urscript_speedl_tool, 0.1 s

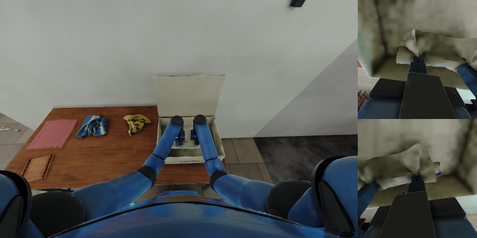R 123 777 364, 1 99 -16, 100 0 3, 2. L -9 778 359, 0 99 -15, 100 0 3, 2. Base. Camera 901, 0 80 60, 100 0 0

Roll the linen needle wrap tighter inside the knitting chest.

speedl(in_tool([0.002, 0.000, 0.007, 0.00, 0.00, 0.00]), a=5) # right
rq_move(248) # right
speedl(in_tool([0.003, 0.000, 0.007, 0.00, -0.04, 0.00]), a=5) # left
rq_move(255) # left
set_base([0.000, 0.000, 0.00])
